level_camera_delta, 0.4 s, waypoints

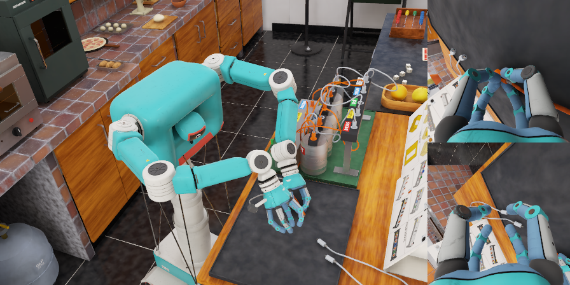R 121 974 874, 37 79 -49, 23 43 87, 36, tips 0 -24 123, 25 0 123, 0 25 124, -25 0 123. L 185 1108 1065, 19 72 -67, -76 54 36, 5, tips 0 13 120, 5 0 115, 0 -5 115, -15 0 121. Base. Camera 1138, -7 59 80, 99 11 0

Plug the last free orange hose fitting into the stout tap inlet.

R500500500500500500501t500500501i501500500m500500500r500500501 L485433527498491508495t500480485i480500484m500521484r533500473
